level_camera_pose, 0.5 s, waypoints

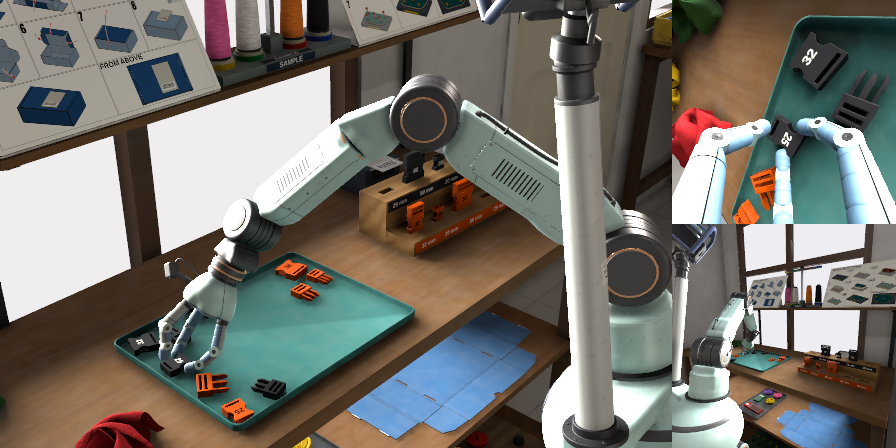R -268 853 1176, -50 79 -35, 65 61 45, 36, tips 0 -26 147, 23 12 147, -24 12 147. Base. Camera 879, 0 46 89, 100 1 0
R433713544450579465565561545036t500500500i500500500m500500500 B500500500

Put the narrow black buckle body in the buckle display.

R433713544450579465565561545013t500509497i488494495m513495495
